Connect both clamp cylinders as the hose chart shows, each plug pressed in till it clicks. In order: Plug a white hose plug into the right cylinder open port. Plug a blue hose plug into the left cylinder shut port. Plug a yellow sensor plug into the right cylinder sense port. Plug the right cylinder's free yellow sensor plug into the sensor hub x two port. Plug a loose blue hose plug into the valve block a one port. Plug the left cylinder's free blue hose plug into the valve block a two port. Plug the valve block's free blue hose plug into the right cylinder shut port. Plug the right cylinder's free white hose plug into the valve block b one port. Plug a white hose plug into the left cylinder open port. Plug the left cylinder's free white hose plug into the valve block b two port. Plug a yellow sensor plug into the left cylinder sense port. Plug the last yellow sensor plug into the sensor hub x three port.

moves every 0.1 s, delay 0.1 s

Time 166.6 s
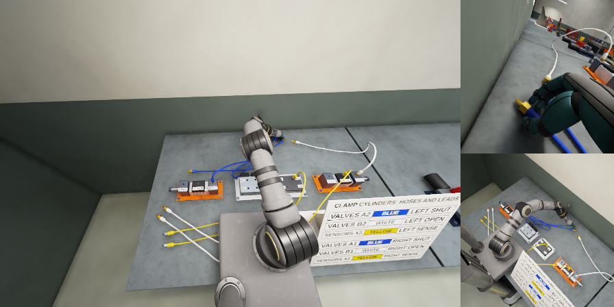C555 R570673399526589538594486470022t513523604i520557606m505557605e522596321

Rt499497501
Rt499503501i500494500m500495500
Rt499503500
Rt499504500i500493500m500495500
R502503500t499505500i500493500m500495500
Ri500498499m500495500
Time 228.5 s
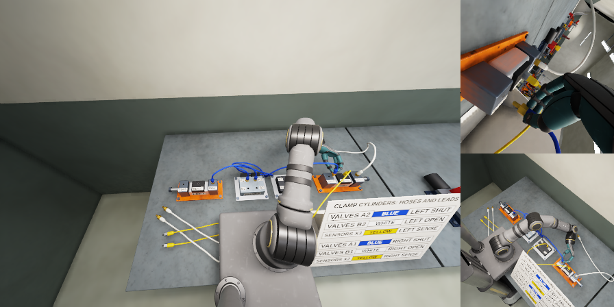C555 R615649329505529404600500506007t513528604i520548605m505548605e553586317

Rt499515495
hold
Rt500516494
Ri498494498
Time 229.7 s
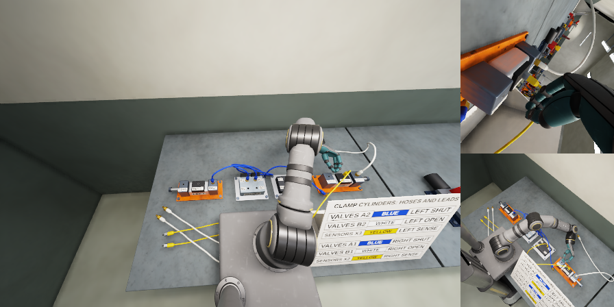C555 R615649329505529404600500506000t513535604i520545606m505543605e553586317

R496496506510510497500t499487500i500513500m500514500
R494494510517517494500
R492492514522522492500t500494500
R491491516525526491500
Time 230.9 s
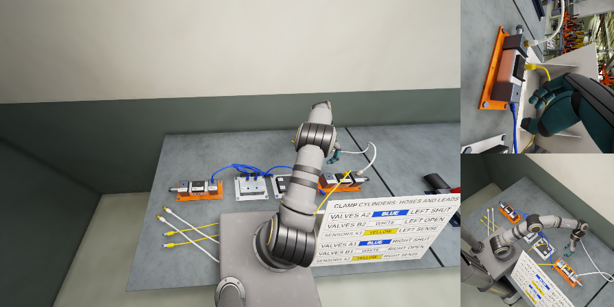C554 R604643345471582451580493440024t513521604i520558606m505557605e556579318

R488509475502528472500
R488511472498528471500e488493498
R489512470496528471500
R489512470495528471500
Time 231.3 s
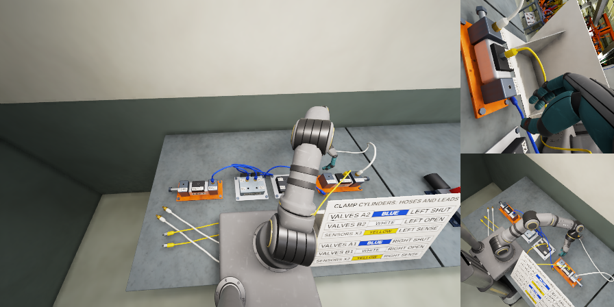C555 R601648334485593467549477416024t513521604i520558606m505557605e553576312

R489512470495527472500
R490510474496523475500
R492508479497519480500
R495505486498512487500
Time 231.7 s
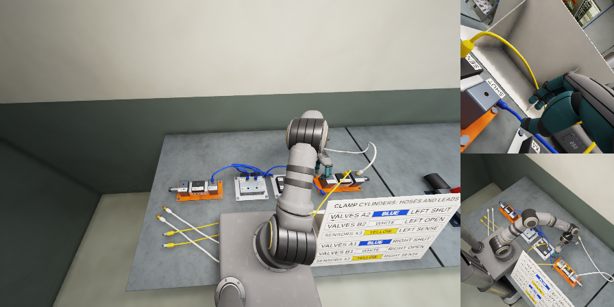C555 R598652324504593464512463408024t513521604i520558606m505557605e550576313

R498503493
hold
hold
hold
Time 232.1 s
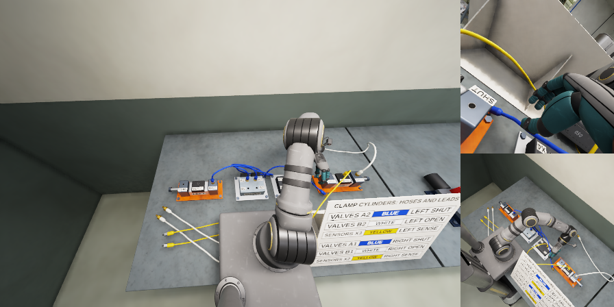C555 R597653321511592461498461408024t513521604i520558606m505557605e548577313

R500505498
R501511495
R501519492
R502523490
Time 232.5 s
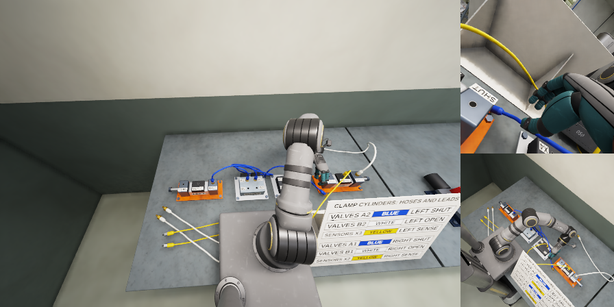C555 R597655320511592461498461408024t513521604i520558606m505557605e549577314

R502523491
R502520492
R502515494
R501511495
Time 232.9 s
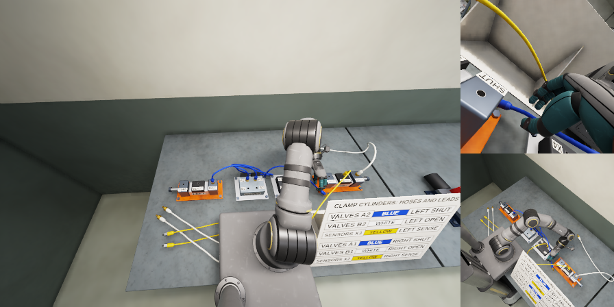C555 R598662317511592461498461408024t513521604i520558606m505557605e549580315

hold
hold
hold
hold
Rt500503500i500496500m500497500
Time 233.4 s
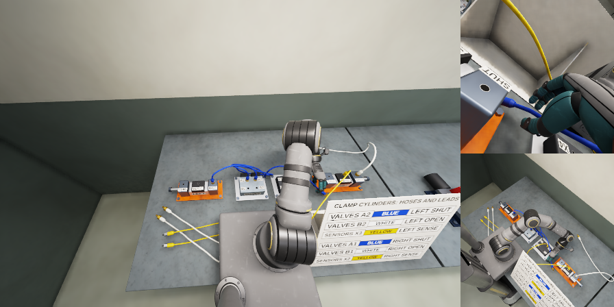C555 R598665316511592461498461408024t513521604i520558606m505557605e550581316

Rt500505500i500494500m500495500
Rt500505500i500494500m500495500
Rt500504500i500494500m500495500
Rt500504500i500494500m500495500
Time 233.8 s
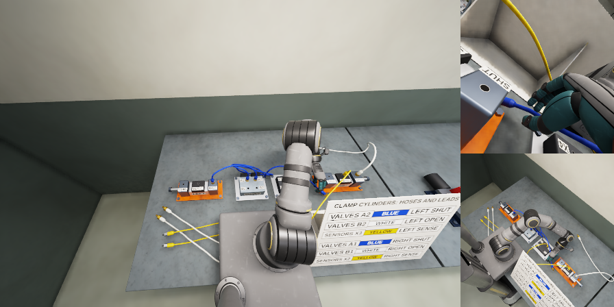C555 R598665316511592461498461408015t513525604i520553606m505553605e550581316

Rt500504500i500494500m500495500
Rt500504500i500493500m500495500
Rt500504500i500493499m500495500
Rt500505500i500492498m500495500
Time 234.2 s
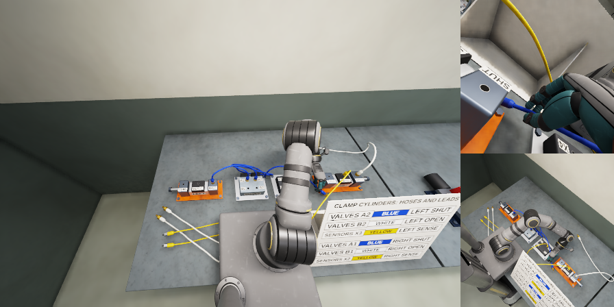C555 R598665316511592461498461408005t513529605i521545606m505547606e550581316

Rt499506500m500494500
Rt499504499i499497499m500494499
Rt499505499i498496499m500498500
Rt500513496i496492497m499495497
